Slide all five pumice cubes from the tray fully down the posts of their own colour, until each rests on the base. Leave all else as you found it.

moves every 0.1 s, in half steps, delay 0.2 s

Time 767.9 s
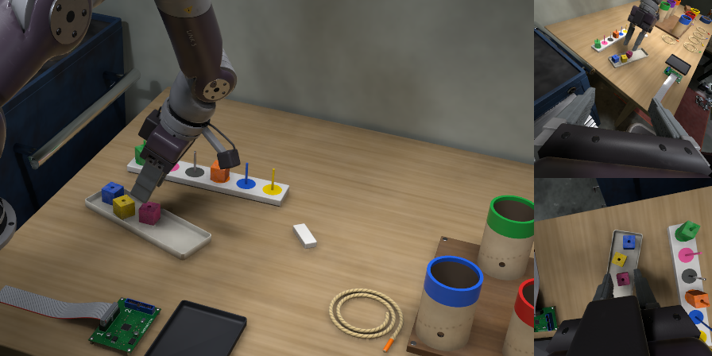C532 R467682525461591513531500595038e469571485 L391654510578560516523497403094e343552484

hold
hold
R499512498
R500526500500502500500
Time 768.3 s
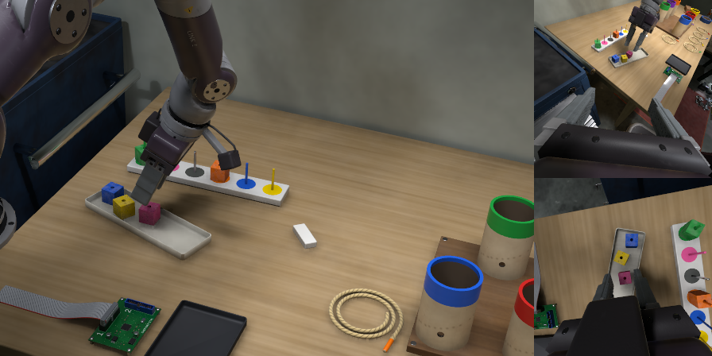C532 R467682524461591512531500595038e469571484 L391654510578560516523497403094e343552484

R500530500
R501526497
R499518498
R498510497
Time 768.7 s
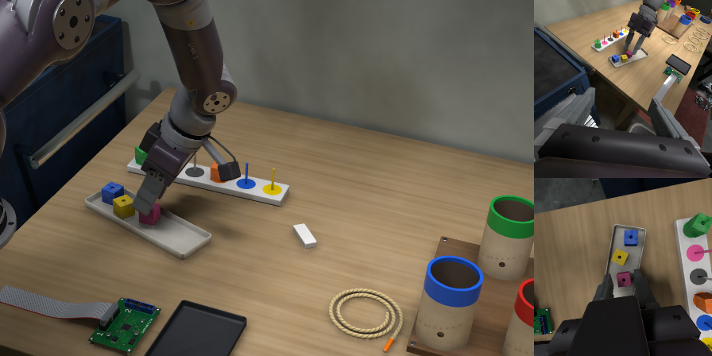C532 R467687524461591512531501595038e470575486 L391654510578560516523497403094e343552484

R498504497
hold
hold
R499498498500500500483
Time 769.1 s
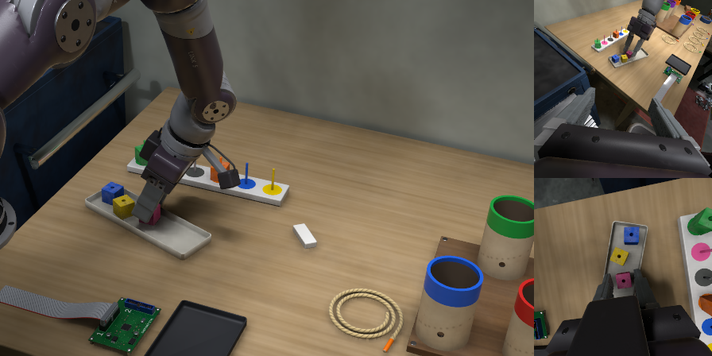C532 R467690524461591512532501595038e471578486 L391654510578560516523497403094e343552484

hold
hold
R499498498502500499495
R499496498
R499488498500500500500
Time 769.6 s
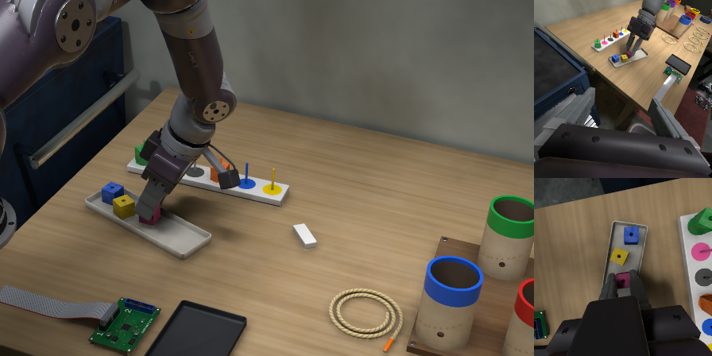C532 R467690524461591512532501595024e471578486 L391654510578560516523497403094e343552484

R498476501500502500500
R499460510500512500500
R501448523500524500500
R503450541500530500500
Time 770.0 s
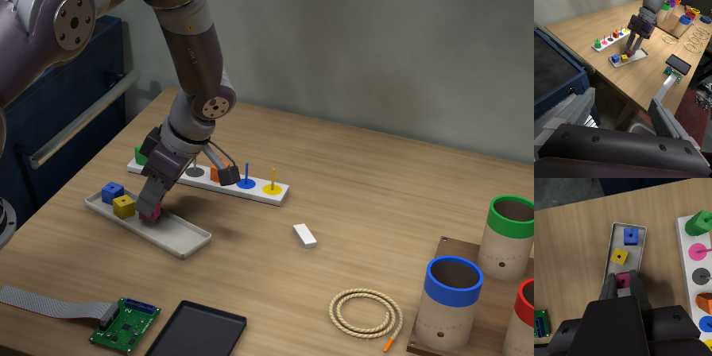C532 R467688524462591513532500595024e470576486 L391654510578560516523497403094e343552484

R506460556500532500500
R508470567500532500500
R509476571500534500500
R509482571503534501500
